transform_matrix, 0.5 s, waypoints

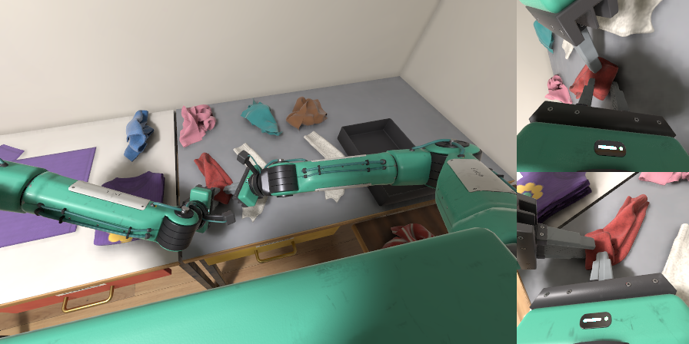R 491 -1 830, 40 65 -64, 86 -51 1, 0. L 476 42 828, 68 -33 -66, -59 29 -75, 31. Base. Head -12 54. Camera 127 -16 1412, 57 -12 -81, -21 -98 0
right matrix: 0.326 0.858 0.397 0.491 0.555 -0.513 0.655 -0.001 0.766 0.007 -0.643 0.830; gripper: 0.000
left matrix: -0.441 -0.591 0.675 0.476 -0.897 0.292 -0.331 0.042 -0.002 -0.752 -0.659 0.828; gripper: 0.031
base: 0.000 0.000 0.000
head: -0.211 0.942

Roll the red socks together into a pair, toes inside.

right matrix: 0.326 0.858 0.398 0.491 0.555 -0.514 0.654 -0.001 0.765 0.008 -0.643 0.830; gripper: 0.001
left matrix: -0.441 -0.593 0.673 0.483 -0.897 0.292 -0.331 0.039 -0.001 -0.750 -0.662 0.822; gripper: 0.019
